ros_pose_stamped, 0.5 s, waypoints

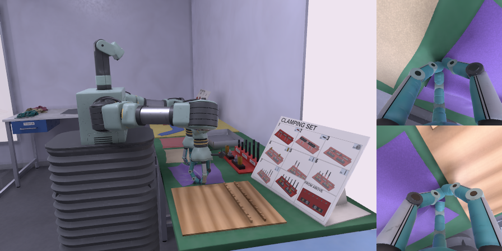R 411 -160 14, 0 -12 -99, -87 -49 6, 7, tips 0 3 143, 10 6 144, -15 10 143. L 411 81 17, 0 12 -99, 86 -50 -6, 7, tips 0 14 147, -1 0 146, -16 -10 146. Base. Camera 174 -1238 486, 16 97 -20, 98 -17 -3
right_pose: {position: {x: 0.4110, y: -0.1603, z: 0.0142}, orientation: {x: 0.864, y: -0.500, z: 0.030, w: 0.051}}
right_gripper: {position: 0.0065}
right_thumb: {thumb_x: 0.0000, thumb_y: 0.0030, thumb_z: 0.1431}
right_index: {index_x: 0.0104, index_y: 0.0064, index_z: 0.1438}
right_middle: {middle_x: -0.0155, middle_y: 0.0102, middle_z: 0.1435}
left_pose: {position: {x: 0.4111, y: 0.0807, z: 0.0167}, orientation: {x: -0.865, y: -0.498, z: -0.032, w: 0.053}}
left_gripper: {position: 0.0067}
left_thumb: {thumb_x: 0.0000, thumb_y: 0.0139, thumb_z: 0.1467}
left_index: {index_x: -0.0012, index_y: -0.0003, index_z: 0.1465}
left_middle: {middle_x: -0.0164, middle_y: -0.0096, middle_z: 0.1465}
base: {forward: 0.0000, left: 0.0000, turn_left: 0.000}

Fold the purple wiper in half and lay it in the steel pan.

right_pose: {position: {x: 0.4112, y: -0.1597, z: 0.0191}, orientation: {x: 0.864, y: -0.500, z: 0.030, w: 0.052}}
right_gripper: {position: 0.0000}
right_thumb: {thumb_x: 0.0000, thumb_y: 0.0083, thumb_z: 0.1397}
right_index: {index_x: 0.0015, index_y: 0.0008, index_z: 0.1388}
right_middle: {middle_x: -0.0083, middle_y: 0.0048, middle_z: 0.1397}
left_pose: {position: {x: 0.4108, y: 0.0810, z: 0.0225}, orientation: {x: -0.865, y: -0.498, z: -0.031, w: 0.054}}
left_gripper: {position: 0.0203}
left_thumb: {thumb_x: 0.0000, thumb_y: 0.0204, thumb_z: 0.1465}
left_index: {index_x: 0.0164, index_y: -0.0092, index_z: 0.1469}
left_middle: {middle_x: -0.0163, middle_y: -0.0099, middle_z: 0.1470}
base: {forward: 0.0000, left: 0.0001, turn_left: 0.000}
